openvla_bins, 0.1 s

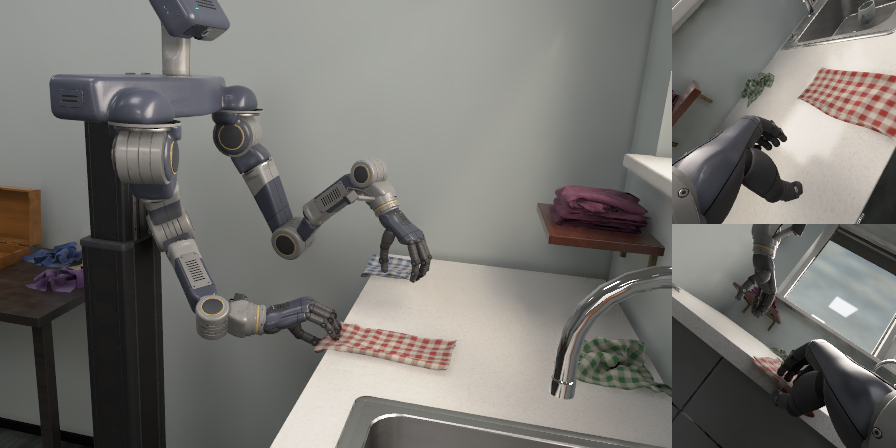R -16 229 1219, 73 63 24, 67 -73 -13, 21, tips 15 29 124, 21 66 125, 4 64 126, -13 62 122, -28 66 109. L 144 108 1346, -5 97 25, -77 -20 61, 65, tips 15 -7 125, 21 -86 125, 4 -86 125, -13 -87 122, -28 -89 109. Base. Camera 1442, 5 -97 -25

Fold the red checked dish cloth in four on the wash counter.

128 128 128 128 128 128 33 128 129 128 128 127 128 128 127 128 128 127 128 128 128 128 128 128 128 128 128 128 170 128 128 128 128 128 128 128 128 128 128 128 128 128 128 128 128 128 128
